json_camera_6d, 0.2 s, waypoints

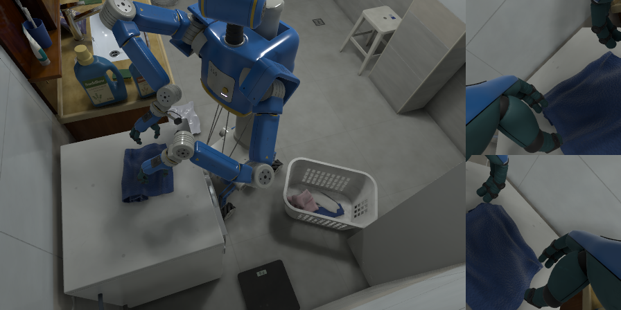R -339 -66 1143, -14 54 83, -89 29 -34, 50, tips 15 14 124, 21 79 125, 4 79 125. L -287 80 1061, -13 53 84, 94 -19 27, 50, tips 15 -14 124, 21 -79 125, 4 -79 125. Base. Camera 1909, 4 -51 -86
{"right": {"position": [-0.339, -0.066, 1.143], "rotation": [0.429, 0.786, -0.445, -0.893, 0.295, -0.340], "gripper": 0.050, "thumb": [0.015, 0.014, 0.124], "index": [0.021, 0.079, 0.125], "middle": [0.004, 0.079, 0.125]}, "left": {"position": [-0.287, 0.080, 1.061], "rotation": [-0.301, -0.826, 0.476, 0.944, -0.188, 0.271], "gripper": 0.050, "thumb": [0.015, -0.014, 0.124], "index": [0.021, -0.079, 0.125], "middle": [0.004, -0.079, 0.125]}, "base": [0.000, 0.000, 0.000]}

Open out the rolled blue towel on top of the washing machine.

{"right": {"position": [-0.324, -0.048, 1.171], "rotation": [0.397, 0.798, -0.453, -0.913, 0.295, -0.281], "gripper": 0.047, "thumb": [0.015, 0.017, 0.124], "index": [0.021, 0.077, 0.125], "middle": [0.004, 0.078, 0.125]}, "left": {"position": [-0.279, 0.098, 1.088], "rotation": [-0.268, -0.835, 0.480, 0.959, -0.183, 0.217], "gripper": 0.048, "thumb": [0.015, -0.015, 0.124], "index": [0.021, -0.078, 0.125], "middle": [0.004, -0.078, 0.125]}, "base": [0.000, 0.000, 0.000]}
